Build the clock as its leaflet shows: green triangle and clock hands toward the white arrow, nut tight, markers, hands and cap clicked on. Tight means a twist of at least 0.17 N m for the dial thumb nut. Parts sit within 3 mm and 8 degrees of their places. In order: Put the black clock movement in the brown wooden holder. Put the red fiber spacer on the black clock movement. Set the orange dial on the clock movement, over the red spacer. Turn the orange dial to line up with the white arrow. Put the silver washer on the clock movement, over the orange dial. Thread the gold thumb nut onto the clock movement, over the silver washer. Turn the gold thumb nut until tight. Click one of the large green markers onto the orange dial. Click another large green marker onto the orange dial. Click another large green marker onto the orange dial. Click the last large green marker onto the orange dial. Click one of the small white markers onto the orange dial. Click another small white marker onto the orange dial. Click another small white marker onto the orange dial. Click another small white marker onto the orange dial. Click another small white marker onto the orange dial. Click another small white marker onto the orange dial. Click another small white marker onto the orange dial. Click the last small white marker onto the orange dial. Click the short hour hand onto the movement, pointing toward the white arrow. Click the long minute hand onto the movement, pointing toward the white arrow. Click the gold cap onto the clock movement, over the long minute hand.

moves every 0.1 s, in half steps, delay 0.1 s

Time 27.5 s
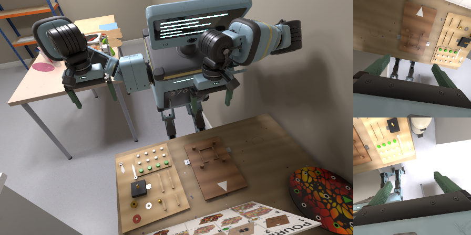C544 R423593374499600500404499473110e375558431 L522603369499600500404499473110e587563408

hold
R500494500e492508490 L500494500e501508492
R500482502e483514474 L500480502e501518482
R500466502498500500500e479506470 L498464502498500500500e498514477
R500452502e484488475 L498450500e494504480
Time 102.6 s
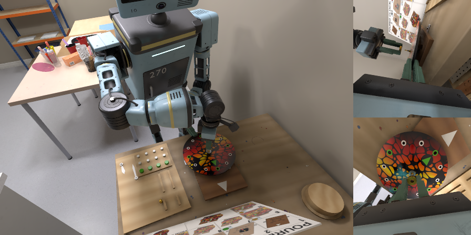C544 R521649364501600499474500404023e444593361 L510661386545501411500600501006e528668499

hold
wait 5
R500510500
R501520498
R501524498
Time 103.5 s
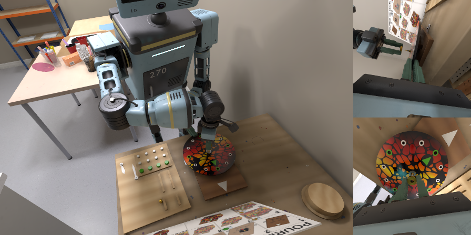C544 R521650364501600499473500404023e444593361 L510661386545501411500600501006e528668499

R500520500
R500518500
R500516500
R500516500
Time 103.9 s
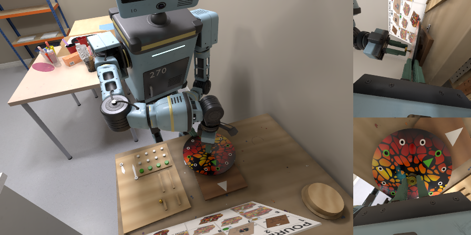C544 R521654364501600499473500404023e444596361 L510661386545501411500600501006e528668499

R500514500
R500510500
hold
hold
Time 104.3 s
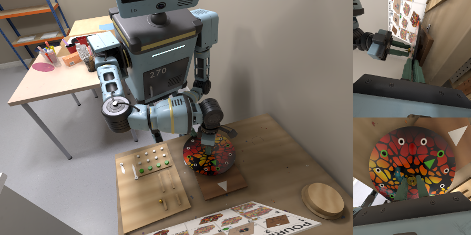C544 R521657364501600499473500404023e444597361 L510661386545501411500600501006e528668499

R500500500500544500506
R500502500501590498500
R502502501501608498500
R502500499502608499500
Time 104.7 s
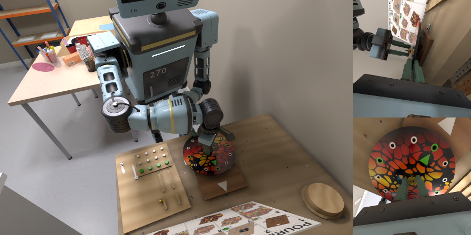C544 R521657364501600499444500417023e444598361 L510661386545501411500600501006e528668499

R502500501502608501500
R502500501500608500500
R502500501501608498500
R502500499501608498500
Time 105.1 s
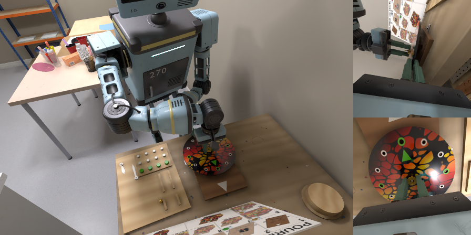C544 R521657364500600499401500484023e444600362 L510661386545501411500600501006e528668499

R502500499501608498500
R502500499501608498500
R500500500501608498500
R502500501501608498500
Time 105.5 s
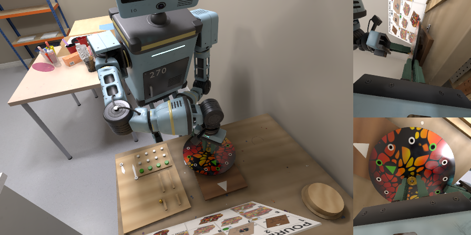C544 R521657364500600500420500560023e444602362 L510661386545501411500600501006e528668499

R502500501501608498500
R501500498501610498500
R500500500501610498500
R500502500501608498500
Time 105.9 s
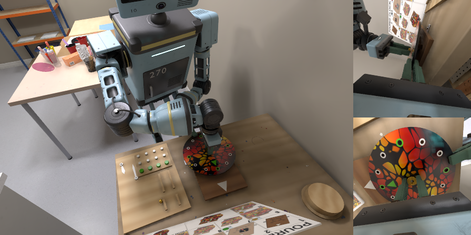C544 R521657364501600500489501599023e444604363 L510661386545501411500600501006e528668499

R502500501500608500500
R500500500502608501500
R500500500502608499500
R500500500501608498500e499508504
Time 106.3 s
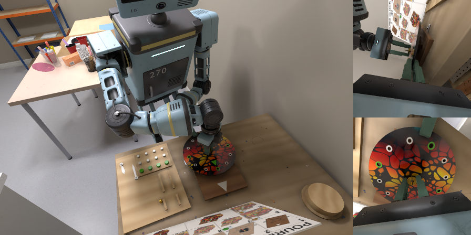C544 R521657364501600500564500577023e444607364 L510661386545501411500600501006e528668499

R502500501500608500500
R502500501502608501500
R502500501502608499500
R501500502501608498500
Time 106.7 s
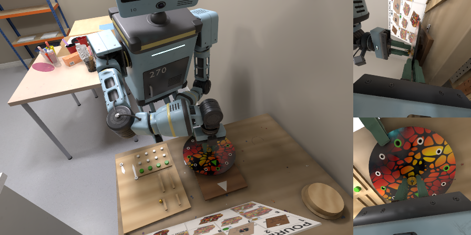C544 R521657364501600500600499506023e444610365 L510661386545501411500600501006e528668499

R501500502501608498500
R502500501502606499500
R502500501502588501500
R502500501500566500500
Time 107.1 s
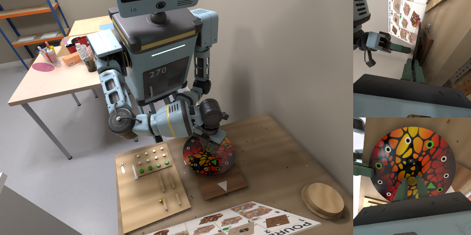C544 R521657364501600500574499432023e444614366 L510661386545501411500600501006e528668499

R502500501501536498500
R502500501501512498500
hold
hold
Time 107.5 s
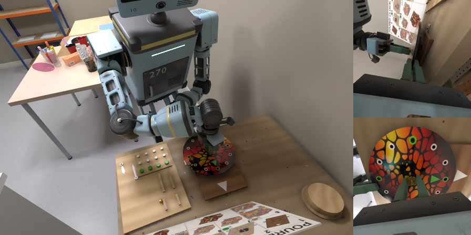C544 R521658364501600500549499413023e445615367 L510661386545501411500600501006e528668499

R502500501500500500510
hold
hold
hold
